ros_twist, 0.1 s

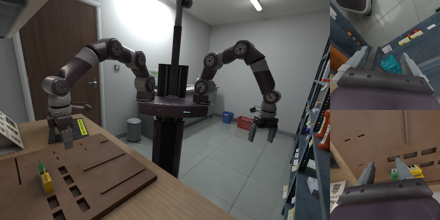R 436 -465 127, -7 1 -100, 76 64 -5, 59. L 323 432 116, 0 0 -100, 0 100 0, 94. Base. Camera 989 -123 438, -96 7 -28, 5 100 7

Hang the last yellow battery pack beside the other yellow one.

right_twist: {linear: {x: 0.269, y: 0.042, z: -0.037}, angular: {x: -0.44, y: -0.49, z: 0.13}}
right_gripper: {position: 0.059}
left_twist: {linear: {x: 0.000, y: 0.000, z: 0.000}, angular: {x: 0.00, y: 0.00, z: 0.00}}
left_gripper: {position: 0.094}
cmd_vel: {linear: {x: 0.000, y: 0.000}, angular: {z: 0.00}}
